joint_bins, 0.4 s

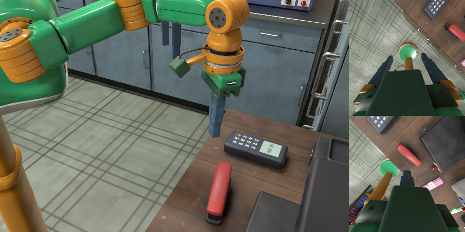R joints 103 -21 91 80 77 96 120, 394 -291 200, -2 0 -100, 0 -100 0, 0. L joints 117 -4 -98 54 -63 98 -122, 391 -13 260, 0 0 -100, 0 -100 0, 80. Torso joints 849. Camera 170 -737 587, 25 77 -58, 95 -30 0

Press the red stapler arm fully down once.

92 131 144 92 155 97 163 0 128 128 128 129 128 128 129 255 128
